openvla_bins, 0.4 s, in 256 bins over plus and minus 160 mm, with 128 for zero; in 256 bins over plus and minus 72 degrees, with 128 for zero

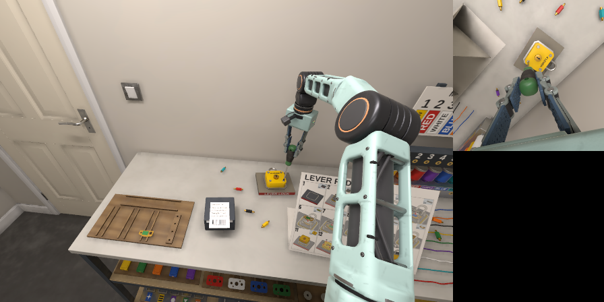R 267 -5 836, 0 76 65, -76 -42 50, 31. Base. Camera 773, 0 -77 -63

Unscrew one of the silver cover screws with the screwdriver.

128 114 116 128 142 139 1 128 128 128
